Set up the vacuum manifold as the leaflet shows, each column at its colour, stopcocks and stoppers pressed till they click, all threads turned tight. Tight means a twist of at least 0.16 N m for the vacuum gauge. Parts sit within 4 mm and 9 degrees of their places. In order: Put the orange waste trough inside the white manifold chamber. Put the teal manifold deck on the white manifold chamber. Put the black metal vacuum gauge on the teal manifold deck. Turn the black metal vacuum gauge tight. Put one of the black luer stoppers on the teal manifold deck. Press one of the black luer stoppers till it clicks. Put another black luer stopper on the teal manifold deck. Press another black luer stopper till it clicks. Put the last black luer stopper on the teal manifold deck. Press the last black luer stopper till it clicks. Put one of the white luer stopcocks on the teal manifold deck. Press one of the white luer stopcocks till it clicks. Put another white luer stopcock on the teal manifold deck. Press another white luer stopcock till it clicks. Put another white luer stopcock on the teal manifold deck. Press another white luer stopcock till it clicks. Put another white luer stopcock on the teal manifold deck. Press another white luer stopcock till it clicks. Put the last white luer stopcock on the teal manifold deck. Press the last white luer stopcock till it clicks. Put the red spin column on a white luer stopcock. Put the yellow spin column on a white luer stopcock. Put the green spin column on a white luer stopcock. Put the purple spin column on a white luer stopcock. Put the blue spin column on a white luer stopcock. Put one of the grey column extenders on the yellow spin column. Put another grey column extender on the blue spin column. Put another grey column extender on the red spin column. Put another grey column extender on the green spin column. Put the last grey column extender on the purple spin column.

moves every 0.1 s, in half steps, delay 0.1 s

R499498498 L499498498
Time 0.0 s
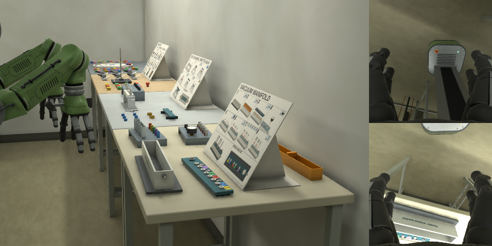C514 R419603595500600500442500582126t518426647i518574647m482574647r482426647e370568542 L380603672500600500558500418126t518574647i518426647m482426647r482574647e321566629

R499494498 L499494498
R497482499e500482500 L497480499e500482500
R497464499e500466500 L497464499e500466500
R499450498e500454500 L499450498e500454500
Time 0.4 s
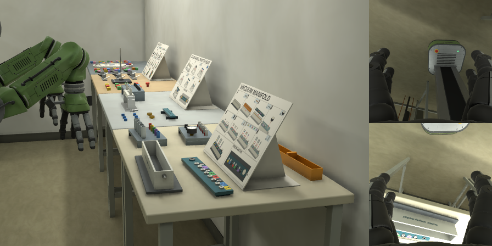C514 R419601595500600500443500582126t518426647i518574647m482574647r482426647e370567542 L380600672500600500558500418126t518574647i518426647m482426647r482574647e321565629

R499448498e500450500 L499448498e500450500
R499452498e500452500 L497452499e500452500
R497454499e500456500 L497456499e500456500
R499462498e499462498 L499462498e499462498
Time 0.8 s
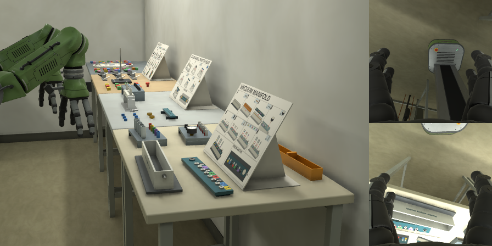C514 R419590595500600500443500582126t518426647i518574647m482574647r482426647e370556542 L380590672500600500558500418126t518574647i518426647m482426647r482574647e321554629

R499476498e497474499 L499474498e497472499
Re499492498
hold
R497498499
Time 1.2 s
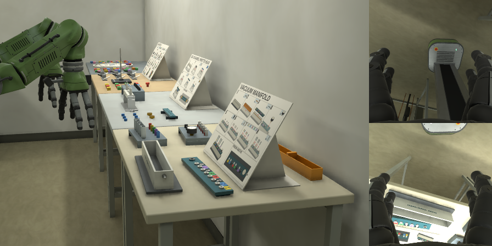C514 R419586595500600500442500582126t518426647i518574647m482574647r482426647e370551542 L380586672500600500558500418126t518574647i518426647m482426647r482574647e321548629

hold
Re497498499 Le497500499
hold
hold
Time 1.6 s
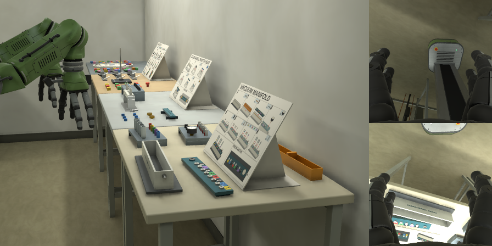C514 R419586595500600500443500582126t518426647i518574647m482574647r482426647e370551542 L380586672500600500558500418126t518574647i518426647m482426647r482574647e321548629

hold
B500497502
B500493505
B499488508
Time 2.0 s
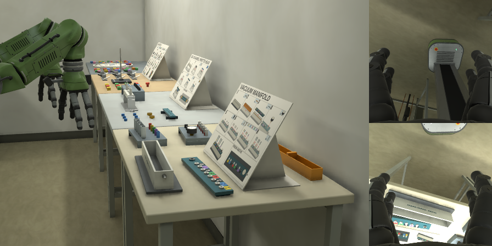C514 R419586595500600500442500582126t518426647i518574647m482574647r482426647e370550542 L379586672500600500558500419126t518574647i518426647m482426647r482574647e321548628

B499485510
B499481512
B500477514
B499473517
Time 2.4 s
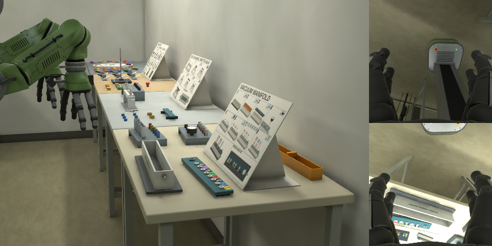C514 R422586592500600500440500580126t518426647i518574647m482574647r482426647e375550538 L380586667500600500561500420126t518574647i518426647m482426647r482574647e323548623

B499470520
B499467522
B500464524
B499460526
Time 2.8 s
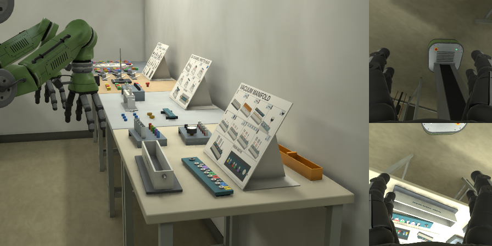C514 R428586587500600500435500576126t518426647i518574647m482574647r482426647e384550530 L382586659500600500565500424126t518574647i518426647m482426647r482574647e327548612

B499457528
B499454530
B499451532
B499448534
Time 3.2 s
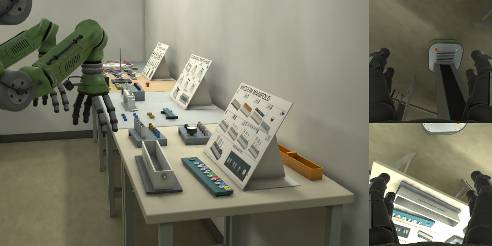C514 R437586580500600500428500570126t518426647i518574647m482574647r482426647e397550520 L385586648500600500572500430126t518574647i518426647m482426647r482574647e334548597

B500445535
B500443537
B499441538
B499439540
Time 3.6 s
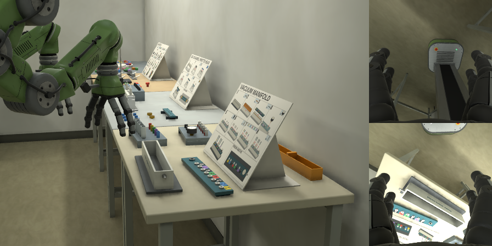C514 R450586573500600500421500562126t518426647i518574647m482574647r482426647e416550509 L390586635500600500579500438126t518574647i518426647m482426647r482574647e345548579

B499437541
B500436542
B500435543
B500433544
